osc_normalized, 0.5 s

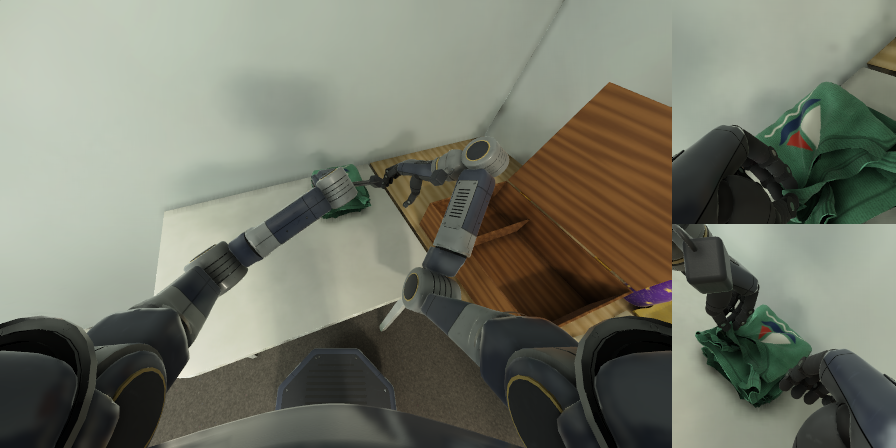R 558 -173 945, -2 24 -97, 77 62 14, 69, tips 14 5 124, 21 89 126, 4 89 125, -12 90 122, -28 91 108. L 592 12 901, 18 4 -98, -96 -19 -18, 0, tips 16 -43 122, 21 -57 125, 4 -58 124, -12 -54 122, -28 -56 109. Base. Head 0 54. Camera 107 -1 1420, 58 0 -81, 0 -100 0

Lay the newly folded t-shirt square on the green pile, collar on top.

[0.000, 0.000, 0.000, 0.000, 0.000, 0.000, -0.45, 0.000, 0.000, 0.000, 0.000, 0.000, 0.000, 0.000, 0.000, 0.000, 0.000, 0.000, 0.000, 0.000, 0.000, 0.000, -0.066, -0.032, -0.005, 0.027, -0.121, 0.000, 1.00, 0.000, 0.000, 0.000, -0.003, 0.006, -0.004, -0.001, 0.006, 0.001, 0.000, 0.000, 0.000, -0.001, 0.008, 0.000, 0.000, 0.000, 0.000, 0.000, 0.000]
